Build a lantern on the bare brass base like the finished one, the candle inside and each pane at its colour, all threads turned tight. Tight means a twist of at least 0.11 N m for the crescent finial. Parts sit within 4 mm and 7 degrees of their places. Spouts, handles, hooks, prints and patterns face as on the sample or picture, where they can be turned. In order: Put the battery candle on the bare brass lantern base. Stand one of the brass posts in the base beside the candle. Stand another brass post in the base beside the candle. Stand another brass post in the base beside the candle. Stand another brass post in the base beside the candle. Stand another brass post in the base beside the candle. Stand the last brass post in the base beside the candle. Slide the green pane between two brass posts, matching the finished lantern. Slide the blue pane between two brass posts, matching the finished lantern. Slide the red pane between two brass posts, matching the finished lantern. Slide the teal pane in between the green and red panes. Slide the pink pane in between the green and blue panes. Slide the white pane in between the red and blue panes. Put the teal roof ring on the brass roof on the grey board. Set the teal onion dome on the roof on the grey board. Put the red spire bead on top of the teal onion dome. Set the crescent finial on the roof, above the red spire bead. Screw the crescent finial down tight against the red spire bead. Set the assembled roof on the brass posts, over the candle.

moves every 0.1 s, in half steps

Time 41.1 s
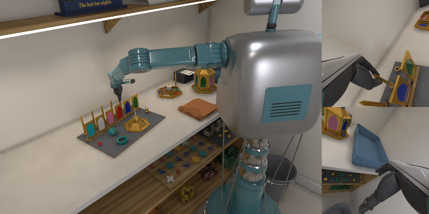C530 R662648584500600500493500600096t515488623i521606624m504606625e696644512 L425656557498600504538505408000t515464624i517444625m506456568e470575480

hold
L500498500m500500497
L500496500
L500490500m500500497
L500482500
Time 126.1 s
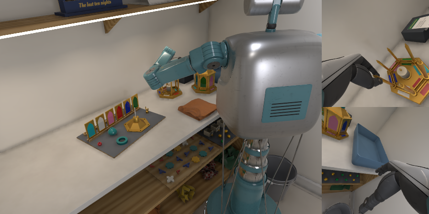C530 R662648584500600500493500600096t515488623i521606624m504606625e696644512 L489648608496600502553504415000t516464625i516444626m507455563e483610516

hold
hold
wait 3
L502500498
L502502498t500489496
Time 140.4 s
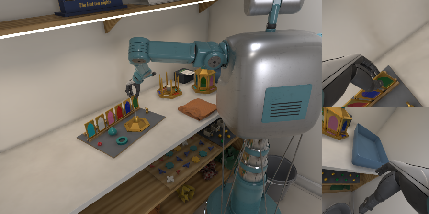C530 R662648584500600500493500600096t515488623i521606624m504606625e696644512 L447656562497600502579503439018t515470624i521436625m504437625e470566486

hold
Lt500496500i500504500m500505500
Lt500496500i500505500m500505500
Lm500505500
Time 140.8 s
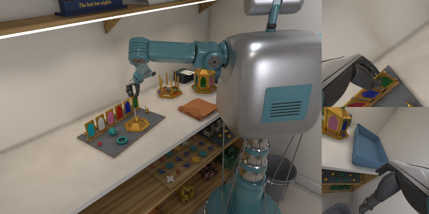C530 R662648584500600500493500600096t515488623i521606624m504606625e696644512 L447656562497600502579503439007t515465624i521442625m504443626e470566486

Lt500496500i500505500m500505500
Lt500496500i500505500m500505500
Lt499500500i500505500m500501499
Lt500499500i500502500m500502499
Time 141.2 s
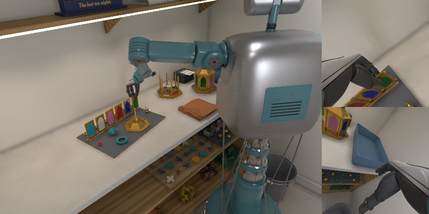C530 R662648584500600500493500600096t515488623i521606624m504606625e696644512 L447656562497600502579503439003t515464625i521446626m504446626e470566486

Lt500495498i500502498m500502498
Lt501489497i500503498m500503499
Lt501488496i500505498m500504499
hold
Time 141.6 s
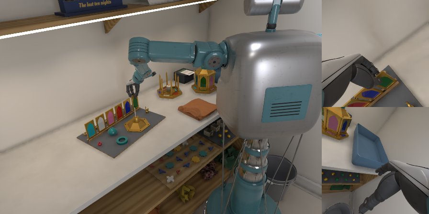C530 R662648584500600500493500600096t515488623i521606624m504606625e696644512 L447656562497600502579503439001t515462624i522446625m504447626e470566486

Li499506498m500505498
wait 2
L500494500
L500486500
L500482500
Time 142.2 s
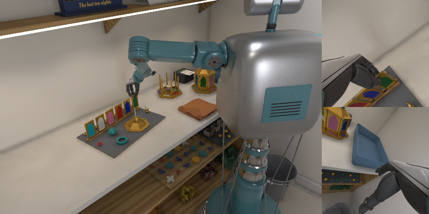C530 R662648584500600500493500600096t515488623i521606624m504606625e696644512 L447654562497600502579503439001t515462624i521447625m504447626e470565486

L500480500
L500480500
L500480500
L500478500
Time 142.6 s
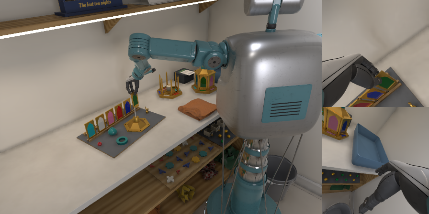C530 R662648584500600500493500600096t515488623i521606624m504606625e696644512 L447650562497600502579503439000t515462624i521446625m504447626e471562485

L500478500
L500486500
hold
hold
hold
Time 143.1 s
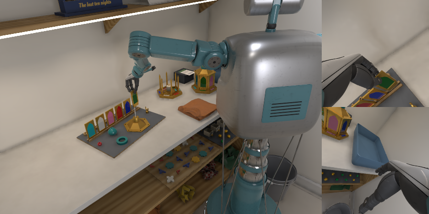C530 R662648584500600500493500600096t515488623i521606624m504606625e696644512 L447647562497600502579503439000t515462624i521446625m504447626e471560485

Le499508496
Le496522485
Le496524483
Le498522488
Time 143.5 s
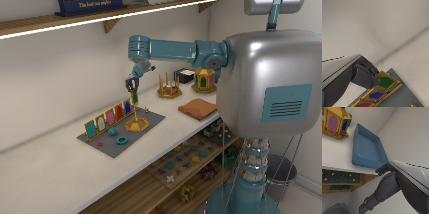C530 R662648584500600500493500600096t515488623i521606624m504606625e696644512 L447647562497600502580503439000t515462624i521446625m504447626e471563482

Le498522486
hold
Le499516494
Le499520492
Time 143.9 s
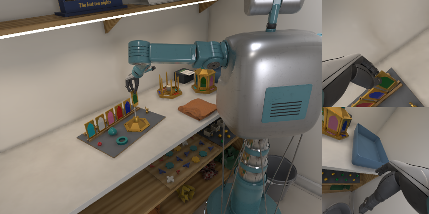C530 R662648584500600500493500600096t515488623i521606624m504606625e696644512 L447648562497600502579503439000t515462624i521446625m504447626e470567480

Le499520492
Le499518490
hold
hold
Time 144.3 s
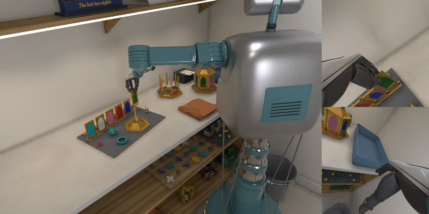C530 R662648584500600500493500600096t515488623i521606624m504606625e696644512 L447647562497600502580503439000t515462624i521446625m504447626e470571478

hold
Le500506498
hold
hold
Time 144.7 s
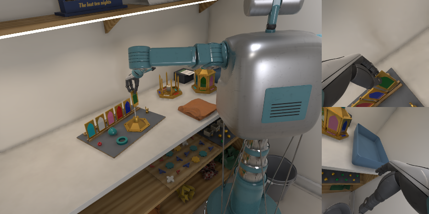C530 R662648584500600500493500600096t515488623i521606624m504606625e696645513 L447648562497600502579503439000t515462624i521446625m504447626e470571478

L500486500
L500470500500502500500
L505444505500508500500
L512426514500516500500
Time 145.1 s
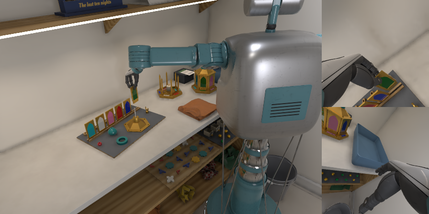C530 R662648584500600500493500600096t515488623i521606624m504606625e696645513 L448639562497600502577503436000t515462624i521446625m504447626e471570476

L530426536500526500500
L545434556500532500500
L555446570500536500500
L559456572500538500500
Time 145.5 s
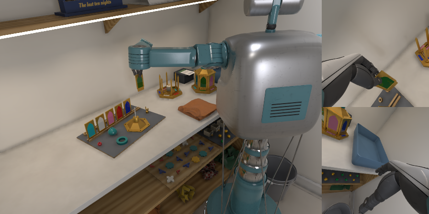C530 R662648584500600500493500600096t515488623i521606624m504606625e696645513 L458625575498600502559503419000t515462624i521446625m504447626e470571479

L563464575500538500500
L564466577500538500500
L564470579500536500500
L564474579502536500500e504524575
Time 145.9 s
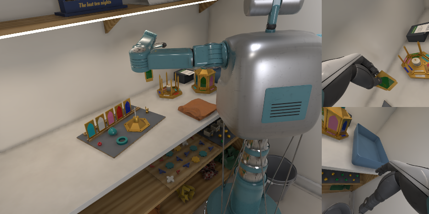C530 R662648584500600500493500600096t515488623i521606624m504606625e696645513 L472618592498600503534503406000t515462624i521446625m504447626e469578493

L564478579502538500500e510520576
L566480579502538500500e516518581
L566486579500536500500
L566486581500536500500
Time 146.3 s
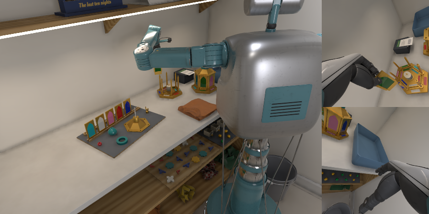C530 R662648584500600500493500600096t515488623i521606624m504606625e696644512 L484615607499600503510503401000t515462624i521446625m504447626e473582511

L566490581500538500500
L566494579502538500500
L564500579502536500500
L561506575500534500500t500490497
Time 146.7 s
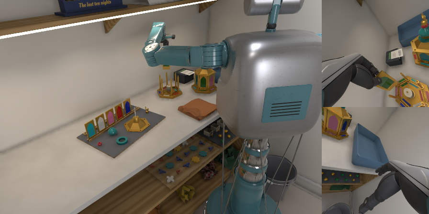C530 R662648584500600500493500600096t515488623i521606624m504606625e696644512 L498614624500600503482503402000t515462624i521446625m504447626e482585531

L549518557500528500500
L533530539502520500500
L514532518502512500500
L503526504
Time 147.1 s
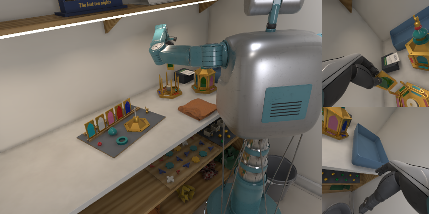C530 R662648584500600500493500600096t515488623i521606624m504606625e696644512 L506620633501600503466503406000t515462624i521446625m504447626e490586540

L500514500
hold
hold
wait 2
L500508500502500500500
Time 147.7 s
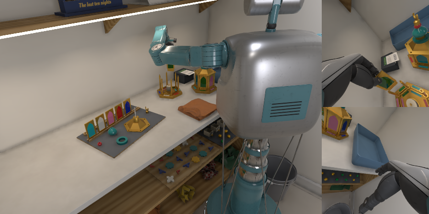C530 R662648584500600500493500600096t515488623i521606624m504606625e696644512 L506621633501600504466504406000t515462624i521446625m504447626e490587540

L500516500504502501500
L498520500504504501500
L498522498504506499500
L500524500
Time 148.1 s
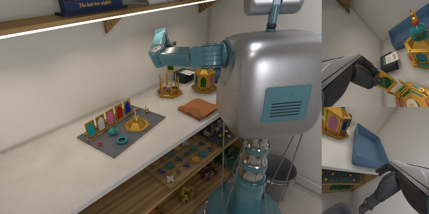C530 R662648584500600500493500600096t515488623i521606624m504606625e696644512 L506625633501600507464507407000t515462624i521446625m504447626e489590538

L500528500
L500530500
L500534500
L500548500
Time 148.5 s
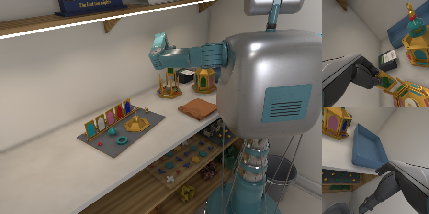C530 R662648584500600500493500600096t515488623i521606624m504606625e696644512 L506631633501600507463507407000t515462624i521446625m504447626e489593538

L500562500e503518496
L500570500
L500568500
L500552500
